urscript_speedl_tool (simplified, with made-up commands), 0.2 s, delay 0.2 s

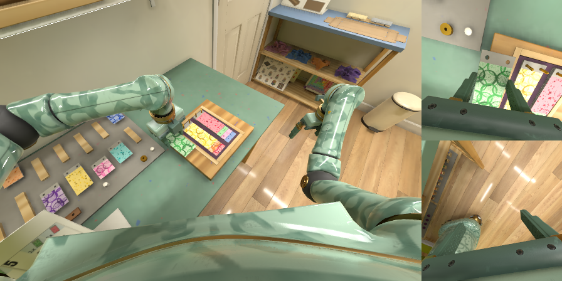R 415 517 342, 0 100 0, 99 0 11, 110. L -136 440 276, 0 100 0, 63 0 78, 57. Base. Camera 532, 0 86 52, 100 0 0

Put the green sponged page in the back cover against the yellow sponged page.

right: speedl(in_tool([0.000, 0.000, 0.000, 0.00, 0.00, 0.00]), a=5)
right: rq_move(0)
left: speedl(in_tool([0.000, 0.000, 0.000, 0.00, 0.00, 0.00]), a=5)
left: rq_move(146)
set_base([0.099, -0.099, -0.04])
